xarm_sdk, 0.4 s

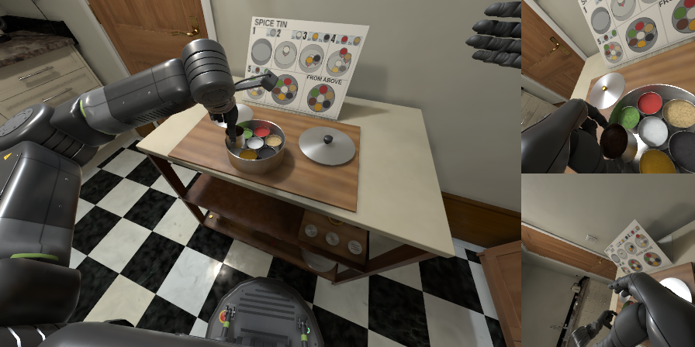R 444 -278 380, -7 99 11, 96 10 -27, 96, tips 15 -12 123, 21 106 124, 4 106 125, -13 107 122, -28 104 102. L 521 143 112, 0 0 -100, -96 -28 0, 31, tips 15 -14 124, 15 -75 125, 6 -45 63, -10 -42 56, -22 -42 51. Camera 140 9 429, 60 9 -79, 12 -99 -2
right.set_servo_cartesian([443.7, -278.1, 380.0, -67.4, -72.7, -17.4])
right.set_gripper_position(850)
right.move_thumb(14.9, -12.0, 123.1)
right.move_index(21.1, 105.6, 124.2)
right.move_middle(3.9, 106.3, 125.3)
right.move_ring(-12.5, 106.7, 121.6)
right.move_little(-28.1, 104.4, 102.2)
left.set_servo_cartesian([521.4, 142.9, 112.2, -180.0, 0.1, -73.5])
left.set_gripper_position(274)
left.move_thumb(14.6, -14.0, 124.3)
left.move_index(14.9, -75.1, 125.4)
left.move_middle(6.3, -44.7, 62.6)
left.move_ring(-10.3, -42.2, 56.1)
left.move_little(-21.8, -41.6, 50.6)

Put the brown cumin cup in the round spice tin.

right.set_servo_cartesian([443.5, -277.8, 380.3, -67.5, -72.8, -17.2])
left.set_servo_cartesian([521.8, 143.9, 66.4, -179.9, 0.1, -73.4])
left.set_gripper_position(139)
left.move_thumb(15.1, -26.6, 123.5)
left.move_index(16.2, -63.1, 123.4)
left.move_middle(6.4, -44.7, 62.5)
left.move_ring(-10.5, -42.4, 55.8)
left.move_little(-21.4, -41.6, 50.6)
